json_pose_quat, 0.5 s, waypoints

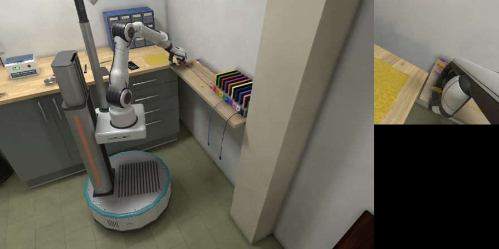R 482 518 904, 1 15 -99, 96 27 5, 14, tips 25 42 154, 25 91 157, 9 62 105, -14 57 93, -30 55 84. Base. Camera 232 -1282 1728, 14 78 -61, 98 -18 -1
{"arm": {"position": [0.482, 0.518, 0.904], "rotation": [0.041, -0.602, -0.795, -0.066], "gripper": 0.014, "thumb": [0.025, 0.042, 0.154], "index": [0.025, 0.091, 0.157], "middle": [0.009, 0.062, 0.105], "ring": [-0.014, 0.057, 0.093], "little": [-0.030, 0.055, 0.084]}, "base": [0.000, 0.000, 0.000]}

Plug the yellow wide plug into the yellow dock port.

{"arm": {"position": [0.467, 0.512, 0.925], "rotation": [0.045, -0.603, -0.794, -0.065], "little": [-0.030, 0.055, 0.085]}}
